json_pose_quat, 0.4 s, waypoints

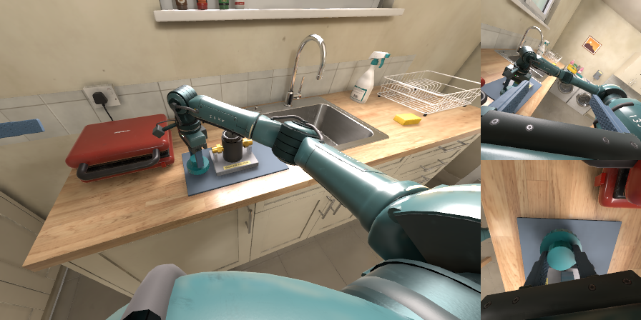R 566 -55 66, 0 0 -100, 97 23 0, 43. L 399 183 336, 11 -99 -7, -92 -13 37, 110. Camera 107 -31 460, 69 -27 -67, -37 -93 0
{"right": {"position": [0.566, -0.055, 0.066], "rotation": [0.001, -0.622, -0.783, 0.000], "gripper": 0.043}, "left": {"position": [0.399, 0.183, 0.336], "rotation": [0.542, 0.626, -0.378, 0.414], "gripper": 0.110}}

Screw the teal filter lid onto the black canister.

{"right": {"position": [0.566, -0.059, 0.159], "rotation": [0.002, -0.418, -0.908, 0.000], "gripper": 0.032}}
